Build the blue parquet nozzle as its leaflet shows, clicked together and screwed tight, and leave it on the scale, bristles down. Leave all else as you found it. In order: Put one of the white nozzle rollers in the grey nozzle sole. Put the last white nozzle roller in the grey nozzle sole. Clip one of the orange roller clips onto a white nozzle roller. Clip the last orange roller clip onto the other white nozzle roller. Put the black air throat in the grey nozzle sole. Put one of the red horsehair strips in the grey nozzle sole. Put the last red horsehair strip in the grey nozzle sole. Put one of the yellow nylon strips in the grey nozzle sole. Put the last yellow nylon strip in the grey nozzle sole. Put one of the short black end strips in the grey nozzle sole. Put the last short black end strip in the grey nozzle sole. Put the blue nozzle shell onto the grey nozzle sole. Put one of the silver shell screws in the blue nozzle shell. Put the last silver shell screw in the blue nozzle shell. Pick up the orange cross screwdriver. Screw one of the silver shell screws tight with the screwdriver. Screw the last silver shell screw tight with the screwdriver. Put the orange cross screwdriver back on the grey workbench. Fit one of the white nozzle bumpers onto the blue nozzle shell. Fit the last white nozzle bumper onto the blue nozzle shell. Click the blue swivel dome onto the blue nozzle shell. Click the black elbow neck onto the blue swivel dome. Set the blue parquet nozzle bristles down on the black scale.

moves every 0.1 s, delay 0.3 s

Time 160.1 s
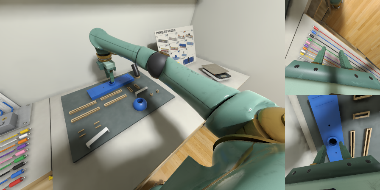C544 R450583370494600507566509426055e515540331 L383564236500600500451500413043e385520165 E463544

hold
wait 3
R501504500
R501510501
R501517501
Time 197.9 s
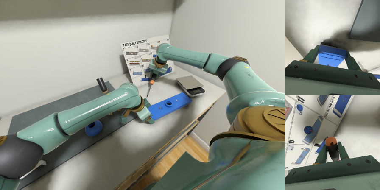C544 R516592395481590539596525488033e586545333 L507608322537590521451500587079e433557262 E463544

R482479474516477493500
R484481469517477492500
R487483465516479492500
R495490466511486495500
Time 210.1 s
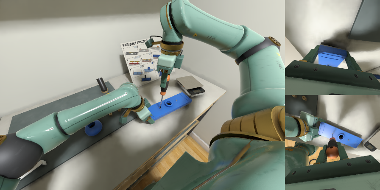C544 R523561331500600500560500580031e592528330 L507608322537590521451500587079e433556262 E463544

R502502500501557500500e505493495
R502502499501557500500
R502501499500557500500
R502501500500557500500
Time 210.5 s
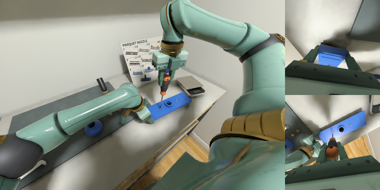C544 R523561331500600499600500509031e593525329 L507608322537590521451500587079e433556262 E463544

R501501499500557500500
R501501498500557500500
R501501498500557500500
R501501498500557500500
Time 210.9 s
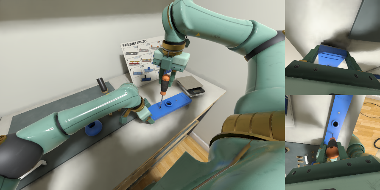C544 R524561331499600500573501432031e595524327 L507608322537590521451500587079e433556262 E463544

R500501498499557500500
R500501498499557500500
R500501498500557500500
R500501498500557500500
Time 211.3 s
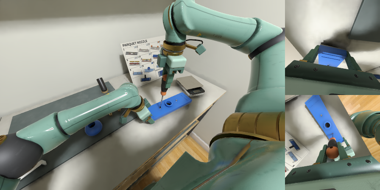C544 R524561331499600500498500400031e595522326 L507608322537590521451500587079e433556262 E463544

R499501498500557500500
R499501498500557500500
R499501499500557500500e499500501
R499501499500555501500
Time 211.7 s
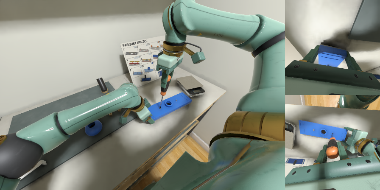C544 R524561330499600501425500434031e595519325 L507608322537590521451500587079e433556262 E463544

R499501499500544501500
R499501499500531500500
R500501500500516500500
hold
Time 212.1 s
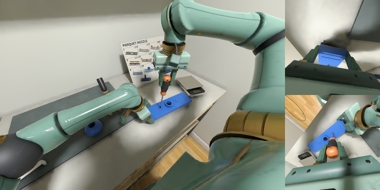C544 R523561330500600501400500509031e595518325 L507608322537590521451500587079e433556262 E463544

hold
R500501499
hold
R500497500500497500500
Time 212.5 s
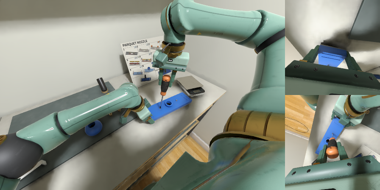C544 R523561330500600501404500530031e595517325 L507608322537590521451500587079e433556262 E463544

R501494500500494500500
R501494500500488500500
R501497499500480500500
R501499499499465500500
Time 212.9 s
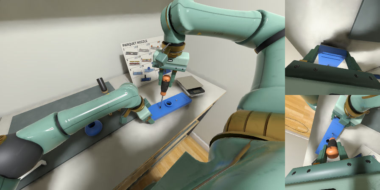C544 R523560330500600501404500527031e595517325 L507608322537591521451500587079e433556262 E463544

R501499500499451500500
R501499501500445500500
R501499500500444500500
R501500500500443500500
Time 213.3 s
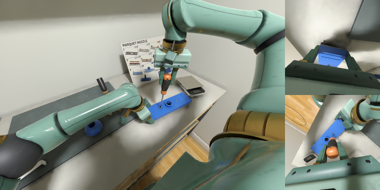C544 R524559330499600500401499488031e595519326 L507608322537590521451500587079e433556262 E463544

R501500501500443500500
R500499501500444499500
R500499501500444499500
R500500500500443500500
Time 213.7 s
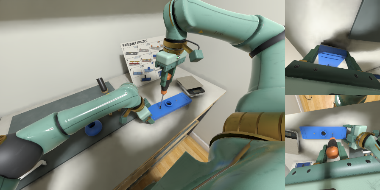C544 R524559330499600500442499418031e595523327 L507608322537590521451500587079e433556262 E463544

R500500501500443500500
R499499501500443500500
R499499501500443500500
R499499500500443500500
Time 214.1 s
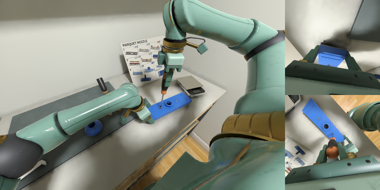C544 R524559331499600500521500402031e594525328 L507608322537591521451500587079e433556262 E463544

R499500500500443500500
R498500500500443500500
R499499499500443500500
R499499499500443500500
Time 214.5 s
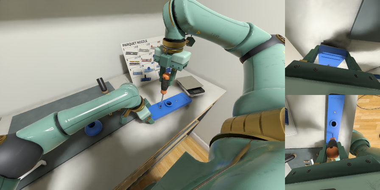C544 R524559331499600500587500451031e592528329 L507608322537591521451500587079e433556262 E463544

R499499499500444500500e497501502
R499500498500444499500e498499501
R499499498500443500500e500498500
R499500498499443500500
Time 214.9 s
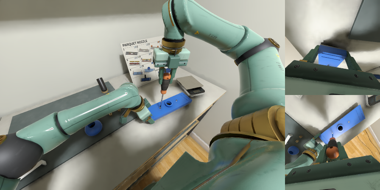C544 R523559331500600500595500532031e591530331 L507608322537590521451500587079e433556262 E463544

R500501498499445500500e498502501
R500502499500456500500e502498499
R500503499500471500500
R500503499500494500500
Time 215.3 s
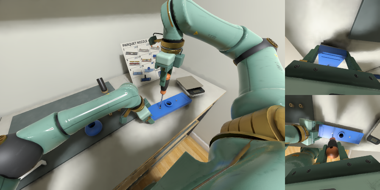C544 R522560331500600500541500591031e590530331 L507608322537591521451500587079e433557262 E463544

R500502500500516500500
R500502501501537500500
R501502501501550500500
R501502501501556500500
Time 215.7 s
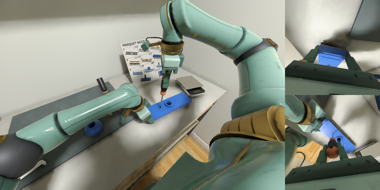C544 R523561330501600500513500599031e591530331 L507608322537591521451500587079e433556262 E463544

R501502501501557500500
R501502501501558500500
R502502501501558500500
R502501501500558500500
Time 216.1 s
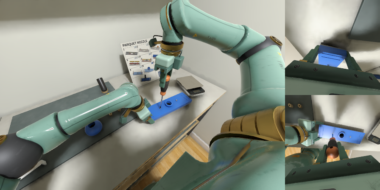C544 R523561331500600500575500566031e592527330 L507608322537591521451500587079e433556262 E463544

R502501500500557500500
R502501499501557500500
R502501499501558500500e505493495
R502501499500558500500
